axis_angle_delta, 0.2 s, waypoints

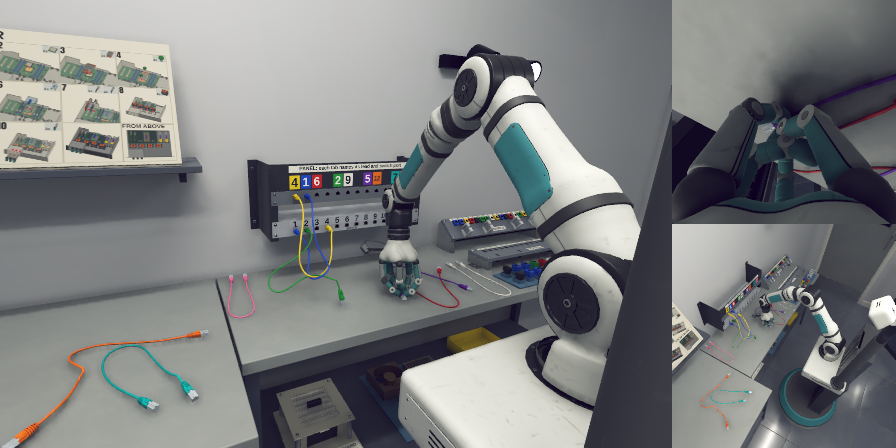R 576 -75 868, -20 6 -98, -26 -97 0, 7, tips 0 -2 139, -15 5 114, 6 12 139, -8 16 141, 20 7 89. Base. Camera -142 447 1308, 87 -40 -27, -41 -91 2

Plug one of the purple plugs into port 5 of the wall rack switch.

position: -0.3 -0.1 -0.7; rotation: 0.30 0.94 -0.19 0.3; gripper: 0.4; thumb: 0.0 2.4 -2.1; index: -0.4 0.1 -0.7; middle: -0.5 -1.1 -0.7; ring: 0.1 -1.6 -0.7; little: -0.1 -0.1 0.4
base: 0.0 0.0 0.0
